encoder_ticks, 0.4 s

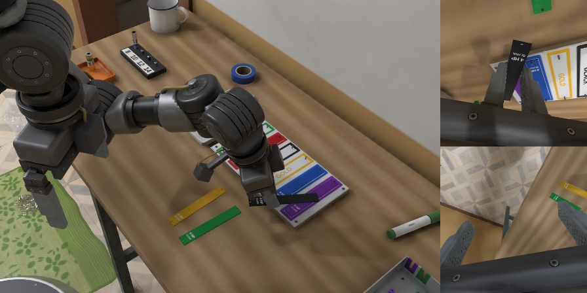R joints 138 -8 -130 103 -35 37 -158, 457 8 274, 0 0 -100, 0 100 0, 110. L joints 40 -1 -3 77 -34 -100 54, 682 218 59, 33 10 -94, -32 95 -1, 19. Torso joints 783. Camera 734 -327 746, -18 67 -72, 97 26 0
3614,1959,574,3220,1654,2467,255,110,2505,2042,2015,2924,1658,914,2666,19,783

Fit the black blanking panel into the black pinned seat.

3614,1959,574,3220,1653,2467,255,110,2482,2091,2002,2965,1731,868,2767,0,783
